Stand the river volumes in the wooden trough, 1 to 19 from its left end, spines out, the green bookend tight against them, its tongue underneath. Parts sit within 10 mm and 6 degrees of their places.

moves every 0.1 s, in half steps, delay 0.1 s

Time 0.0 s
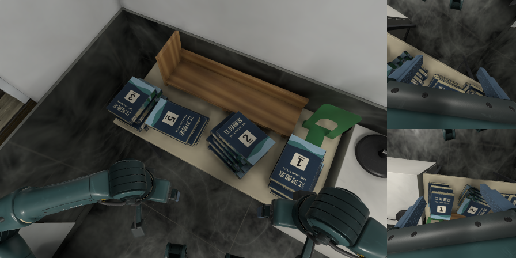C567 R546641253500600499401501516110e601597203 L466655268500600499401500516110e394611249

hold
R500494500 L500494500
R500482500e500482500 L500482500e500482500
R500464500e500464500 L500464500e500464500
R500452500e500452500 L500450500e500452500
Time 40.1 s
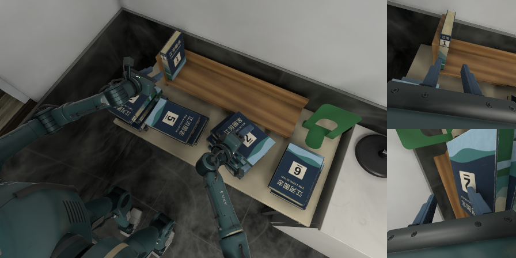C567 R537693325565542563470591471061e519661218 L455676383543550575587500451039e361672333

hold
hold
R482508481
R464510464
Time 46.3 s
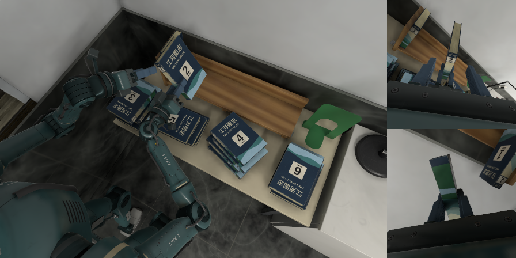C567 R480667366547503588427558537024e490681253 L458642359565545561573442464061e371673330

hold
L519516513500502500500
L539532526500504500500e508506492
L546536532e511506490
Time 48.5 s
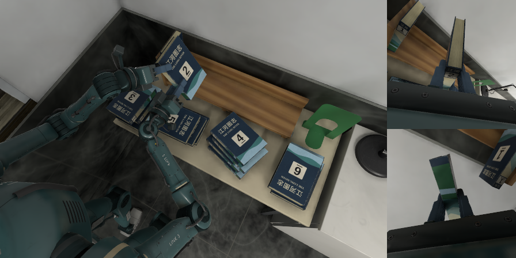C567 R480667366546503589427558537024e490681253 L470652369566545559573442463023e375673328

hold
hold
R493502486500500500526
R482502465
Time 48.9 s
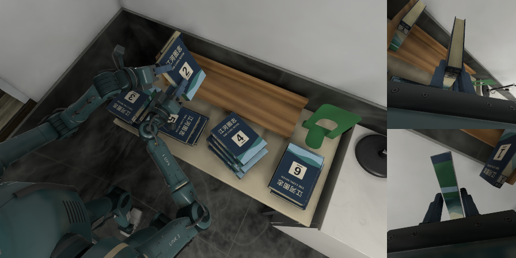C567 R479666365546502589427557537044e490681253 L470652369566546559573443463023e375672328

R472500446
R470500441
R478504447490496491500 L499498512508500508500
R494514459477490476500e540486471 L497500538518502527500
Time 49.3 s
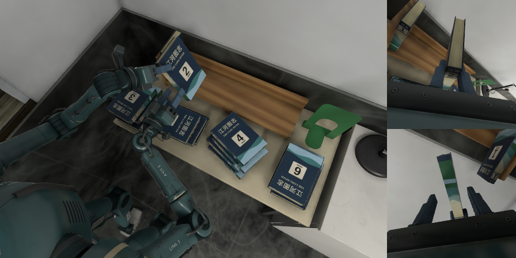C567 R474667354545503589428560535062e491684246 L470652370565547560574445462023e375672329

R508520467466486464500 L495502559527502540500
R514522470460484461500 L494504564530504545500
R512522470460484461500 L493508560529504542500
R512522470463484460500 L493514554524502537500
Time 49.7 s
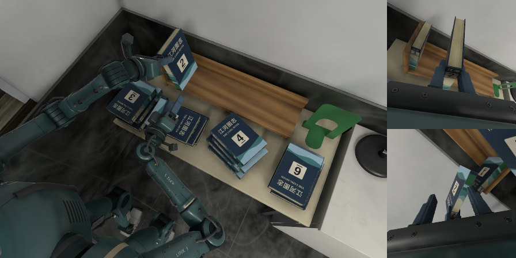C567 R476671347538516591445583509062e502678241 L469654382551553568586479453023e377661336

R512522468463484460500 L492530548519502530500
R512522468460484461500e545454487 L492544541515502522500
R512522468460484461500e542454490 L490560532509502515500
R512522468462484462500e537456491 L492572525505500505500
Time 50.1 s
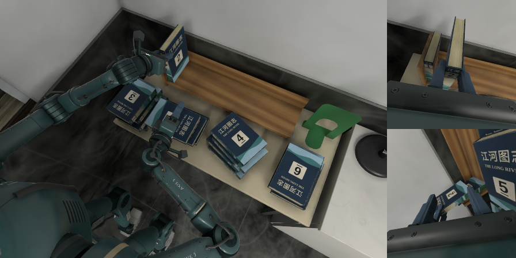C567 R478675342534528590468593483062e509671238 L468661391542554573587498451023e376659337

R511520474470488470500e525470492 L491582518
R505508487484494483500 L492582516502500500500
R501502496 L492564515
L496532507
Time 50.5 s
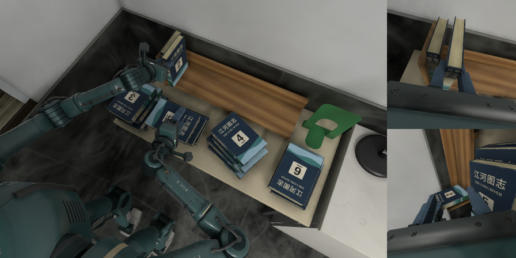C567 R480678337534537586487593465062e514665237 L466679395541554573587501451023e373665335

hold
L499496498
hold
L496502501502500499500
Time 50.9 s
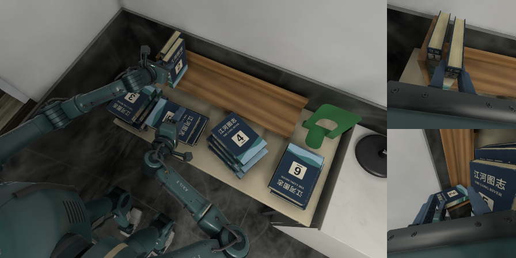C567 R480678337534537586487593465062e514665237 L466680395541554573587500451023e373665335

L492508506
L489514512504500501500
L486516513504500501500
L492514508
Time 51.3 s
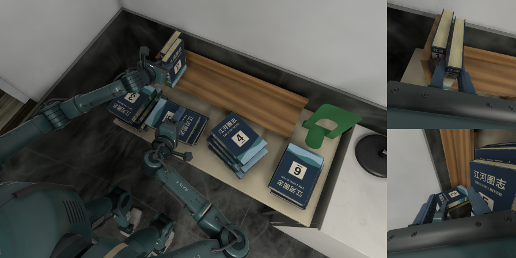C567 R480678337534537586486593465062e514665237 L464683397542553574587501450023e371666335

L495514505501498496500
L497510503
hold
hold
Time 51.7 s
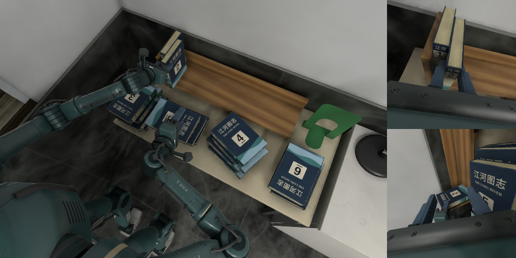C567 R480678337534537586486593465062e514665237 L464684398542552574587500451023e370667334

L498506501500500500512
hold
hold
hold
L496498493
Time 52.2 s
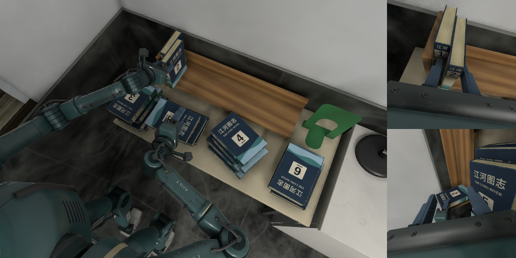C567 R480678337534537586486593465062e514665237 L464685398542552574587500451035e370667334

L481496462e476524490
L470494432
L490502435
L521510466
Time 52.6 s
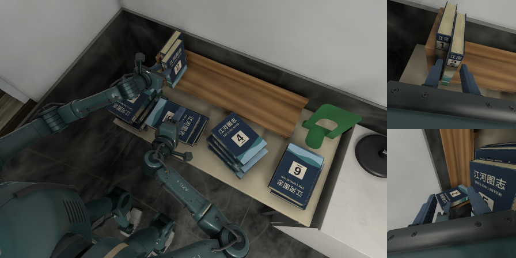C567 R480678337534537586486593465062e514665237 L460684389542552574587499450035e365672332

L541512510
L539504549
L530500553
L519500538
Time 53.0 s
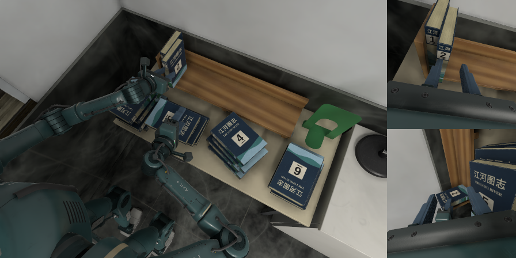C567 R480678337534537586486593465062e514665237 L467686393542552574587500451035e373669332

L510500519
hold
hold
hold
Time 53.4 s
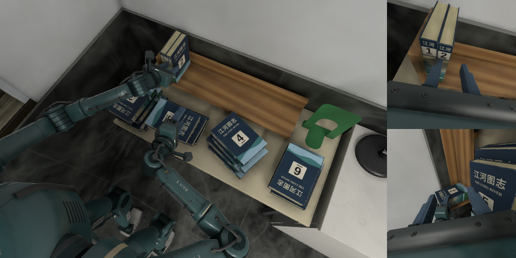C567 R480678337534537586486593465062e514665237 L469686396542552574587500451035e375667332

L482480465
R493500502500498500500 L463460433
R455502513500496500500 L448448429
R416506528500492502500 L442444452
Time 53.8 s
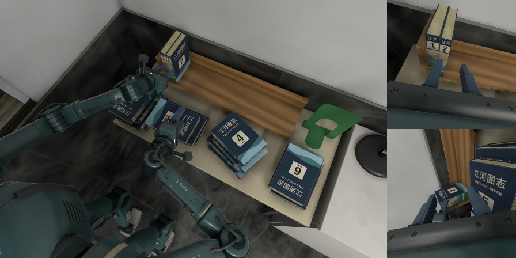C567 R479678338533537587487593465062e514665237 L464681387543552574587500450035e370670333

R393510539498490501500 L436440486500498500500
R391510539498490500500 L429432513
R392510537498490500500e436520575 L424428530e447478522
R394510537498490501500e435512570 L424426541500500500500
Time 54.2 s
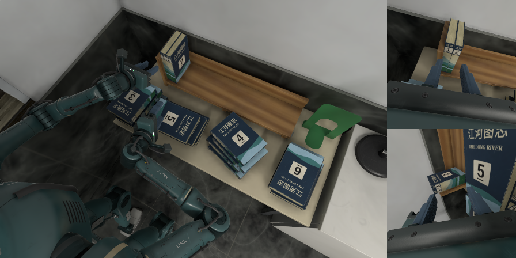C567 R457680345527538588489592463062e503671250 L450668385542552574587500451035e359669336

R394508537498490501500 L423428542
R392508537498490501500 L428430542
R392508537498490501500 L454454526
R392510537498490501500 L483484510
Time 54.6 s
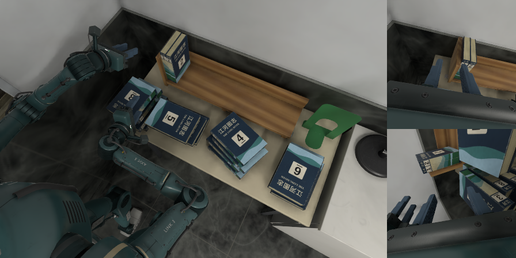C567 R432682354520540589491592461062e484674267 L434653394542552574587500451035e347661341

R392510535498488501500
R399508532498490500500
R435504521498494500500e454490528
R475502508
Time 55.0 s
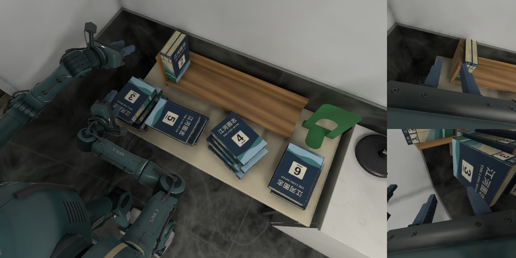C567 R414684360515542590493591459062e472674273 L434653394542552574587500451035e347661341

hold
hold
hold
hold
R502500500
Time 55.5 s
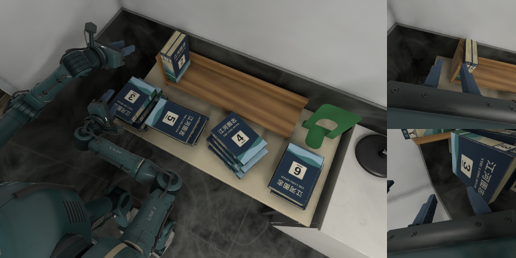C567 R413684360514542590493591459062e469673275 L434653394542552574587500451035e347661341

R502500500
R502500500
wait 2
R510516517500498500500
R522532534500496500500
R528540544 L500500500
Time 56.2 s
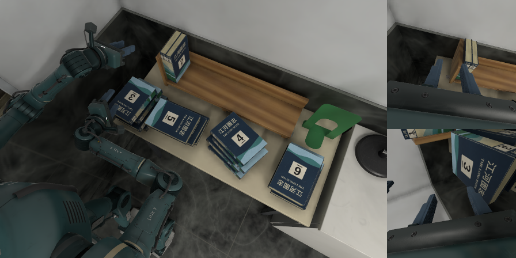C567 R413685361514542590493591459062e470673275 L434653394542552574587500451035e347661341

R523538541500498500500
R514536526500498500500
R506532510
R500522500
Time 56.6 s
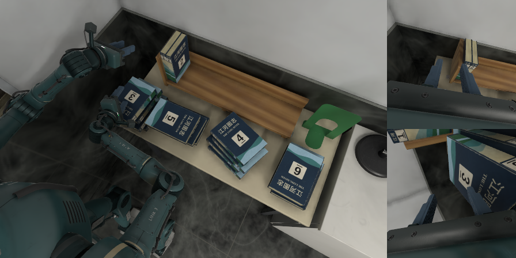C567 R418694370512542590494591458062e471674274 L434653394542552574587500451035e347661341

hold
hold
hold
R491508485
R483508471
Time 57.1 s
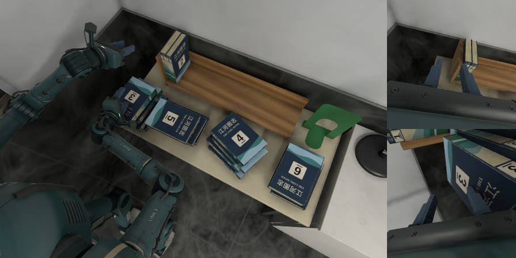C567 R418695369512541590494591459061e471674274 L434653394542552574587500451035e347661341

R477508461
R478504464
R484490475
R487474484
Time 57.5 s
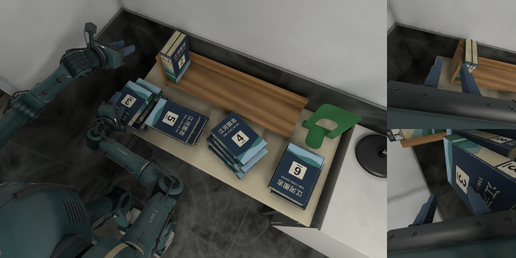C567 R414695363512541590494591459061e470676272 L434653394542552574587500451035e347661341

R469470469e488496507
R440484444
R424494427
R427496430
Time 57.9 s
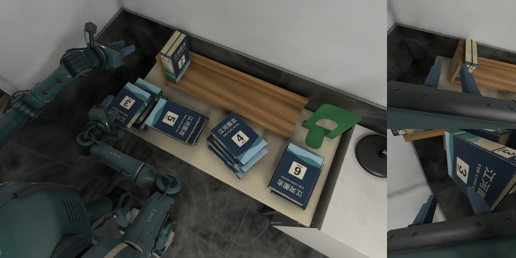C567 R406690354512542590494591458062e465678272 L434653394542552574587500451035e347661341

R453496457
hold
R500502500
hold
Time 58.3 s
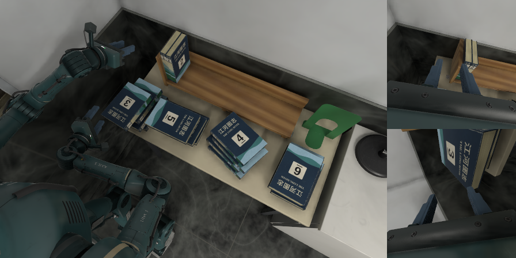C567 R398690347512542590494591458062e460679271 L434653394542552574587500451035e347661341

R500504498502500500500
R500520498513500499500
R501536496524500496500
R500548494528500495500
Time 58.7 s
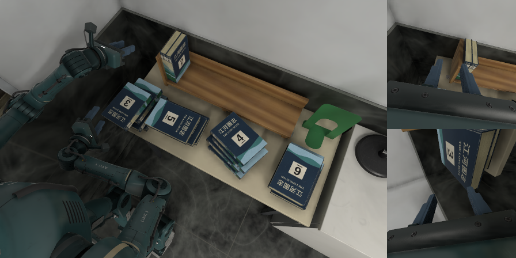C567 R398693347512537592495593464062e461681269 L434653394542552574587500451035e347661341

R500546492530500495500
R500548492530500495500e496514484
R499544496530500497500
R499528510519498499500
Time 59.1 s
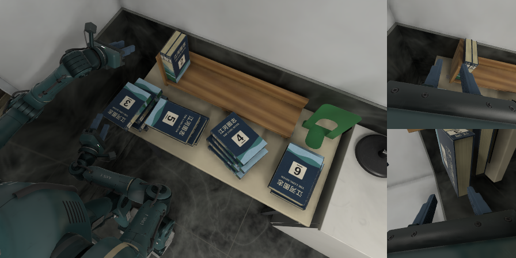C567 R398702345513516598498599484062e460684266 L434653394542552574587500451035e347661341

R503510530
R506502541
R506502543
R506502541
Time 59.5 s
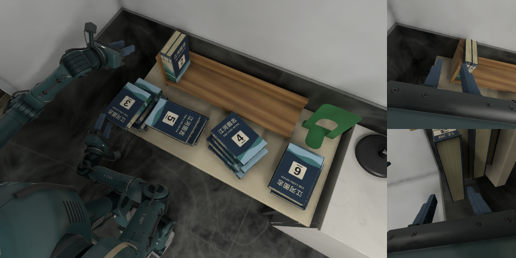C567 R398705351513510599498599490062e458683268 L434653394542552574587500451035e347661341

R505500538
R504500524
hold
hold
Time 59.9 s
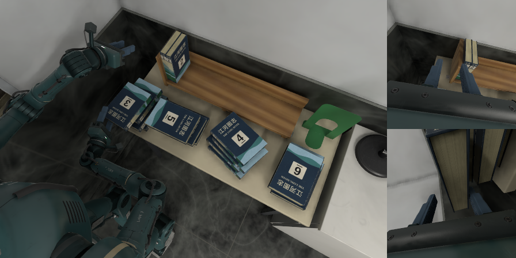C567 R399705357513510599498599490062e457682269 L434653394542552574587500451035e347661341

R500500500500500500460
R500500500500500500460
R500500500500500500460
R500498500500500500460
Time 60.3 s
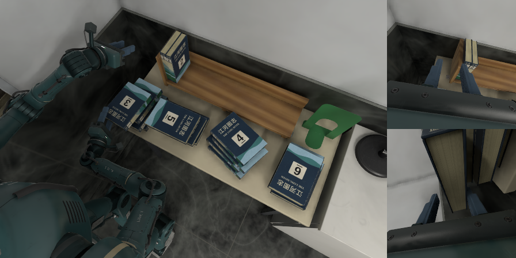C567 R399705357513510599498599490043e457682269 L434653394542552574587500451035e347661341

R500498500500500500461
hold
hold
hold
